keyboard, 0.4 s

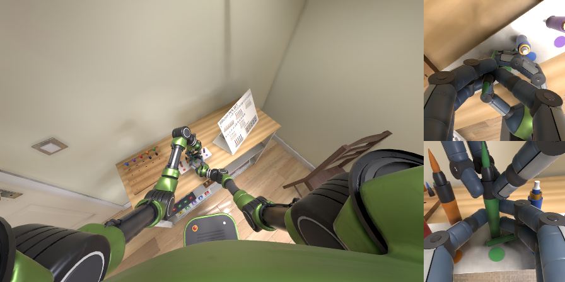R -125 873 426, -59 10 80, 81 0 59, 8, tips 0 -14 145, 12 11 145, -12 11 145. L -122 832 429, -15 99 1, 99 15 -5, 1, tips 0 9 145, 12 -7 146, -12 -12 146. Base. Camera 939, 0 84 54, 100 0 0

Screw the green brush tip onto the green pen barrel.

R> x8 L> a1 s2 k1 e29 x1
